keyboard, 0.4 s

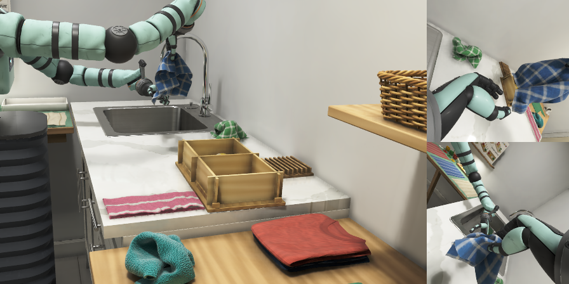R -130 138 1488, -7 99 16, -39 -17 90, 1, tips 13 29 106, 18 42 106, 4 43 106. L -183 283 1569, 5 2 -100, -91 -41 -5, 28, tips 13 -19 105, 18 -60 105, 3 -60 105. Base. Camera 443, 1 27 96, 100 -3 0

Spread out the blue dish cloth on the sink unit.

R> a13 r1 q4 x1 L> d2 f7 w2 e12 l4
